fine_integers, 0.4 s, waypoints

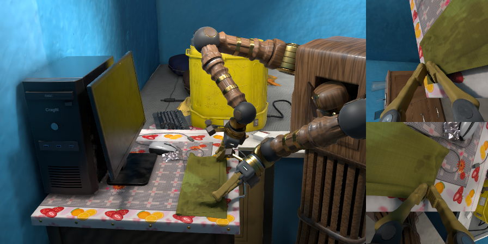R 354 -283 37, 6 -50 -87, -66 -67 34, 1. L 537 -93 38, 84 -20 -50, -53 -49 -69, 1. Camera 1169 595 645, -56 -74 -37, -79 61 -4
35363,-28324,3731,24959,-9123,3217,130,53750,-9250,3836,-20602,13569,-13345,131

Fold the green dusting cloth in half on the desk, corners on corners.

35031,-28087,2762,24961,-9120,3211,0,53371,-8993,2811,-20567,13551,-13327,0
